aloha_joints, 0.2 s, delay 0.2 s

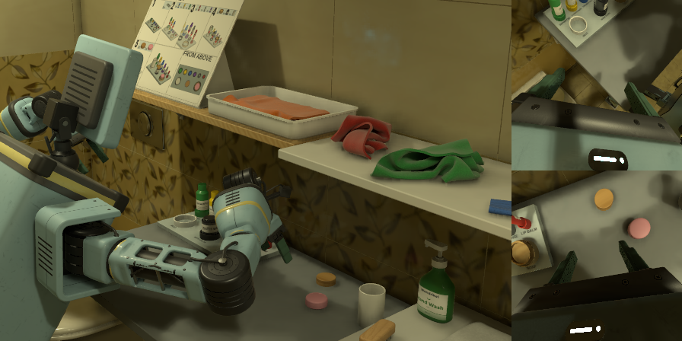R joints 121 72 -68 123 77 -89 52, 516 -348 107, 46 -2 -89, -4 -100 0, 77. L joints 94 83 -15 140 119 -82 7, 354 256 205, 35 -51 -79, -82 -58 0, 110. Torso joints 266. Base. Camera -514 -1551 832, 60 74 -31, 78 -63 0
[1.646, 1.457, -0.265, 2.438, 2.078, -1.423, 0.131, 1.00, 2.119, 1.254, -1.185, 2.154, 1.339, -1.557, 0.911, 0.70, 0.266, 0.000, 0.000, 0.000]

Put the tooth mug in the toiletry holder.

[1.647, 1.446, -0.254, 2.436, 2.077, -1.437, 0.139, 1.00, 2.095, 1.407, -1.160, 2.035, 1.358, -1.499, 0.752, 0.70, 0.265, 0.000, 0.000, 0.000]
